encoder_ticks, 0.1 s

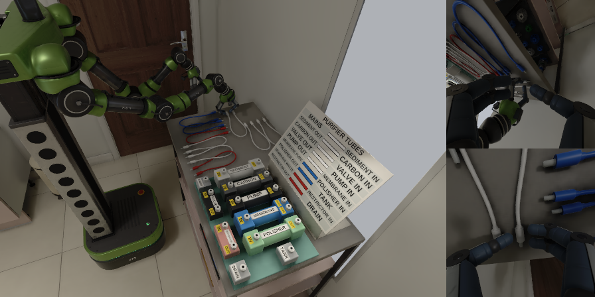R joints -23 51 47 -21 -62 -148, 764 25 866, 1 -1 -100, -100 10 -1, 22, tips 0 -20 129, 12 19 131, -12 19 130. L joints 2 25 105 2 -95 -119, 654 155 959, 19 -58 -79, 67 67 -32, 26, tips 0 22 129, 12 -21 131, -12 -21 131. Torso joints 549. Base. Camera 277 -1088 1757, 28 66 -70, 93 -38 1
1790,2624,2583,1809,1342,366,22,0,-20,129,12,19,131,-12,19,130,2069,2336,3245,2067,969,689,26,0,22,129,12,-21,131,-12,-21,131,549,0,0,2048

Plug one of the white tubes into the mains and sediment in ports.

1791,2621,2574,1813,1359,372,22,0,-20,130,12,19,131,-12,19,130,2068,2336,3245,2067,969,689,26,0,22,130,12,-21,131,-12,-21,131,549,0,0,2048
